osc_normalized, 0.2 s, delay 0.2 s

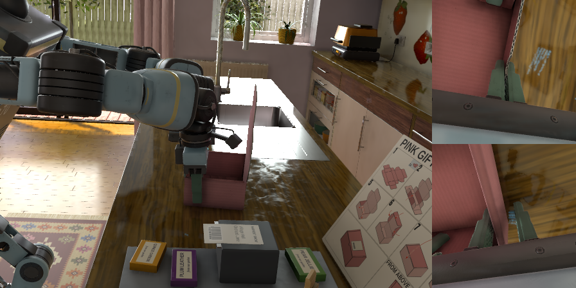R 575 -178 825, 8 4 -100, -8 -100 -5, 29. L 556 -68 829, -3 -39 -92, -99 10 -1, 2. Base. Camera 542 -1144 1270, 6 95 -32, 100 -5 7

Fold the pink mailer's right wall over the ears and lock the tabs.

[0.000, 0.004, 0.025, 0.003, 0.001, 0.006, 0.99, 0.000, 0.000, 0.000, 0.000, 0.000, 0.000, 1.00, 0.000, 0.000, 0.000]
